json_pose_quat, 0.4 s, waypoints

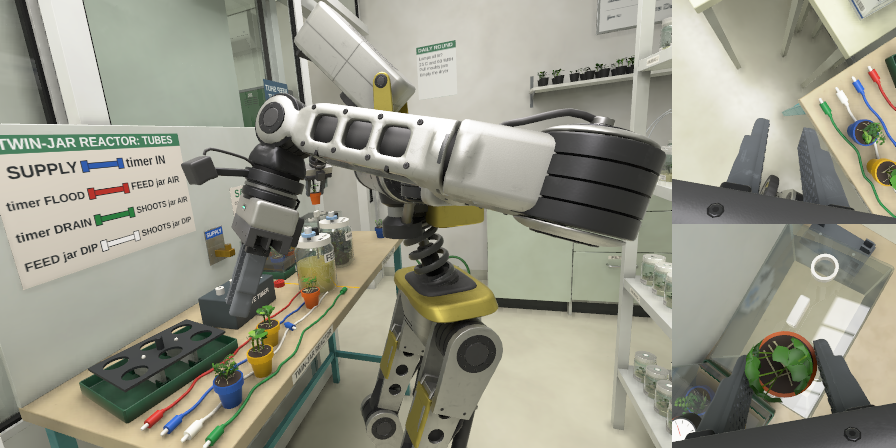R 187 -670 240, 15 -45 -88, -95 -32 0, 48. L 348 371 246, 40 11 -91, 27 -96 0, 25. Base. Camera 268 776 408, -10 -97 -21, -99 13 -10
{"right": {"position": [0.187, -0.670, 0.240], "rotation": [0.141, 0.787, -0.566, 0.199], "gripper": 0.048}, "left": {"position": [0.348, 0.371, 0.246], "rotation": [0.030, -0.968, -0.132, -0.213], "gripper": 0.025}, "base": [0.000, 0.000, 0.000]}

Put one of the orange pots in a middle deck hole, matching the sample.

{"right": {"position": [0.284, -0.555, 0.239], "rotation": [0.115, 0.849, -0.469, 0.214], "gripper": 0.046}}
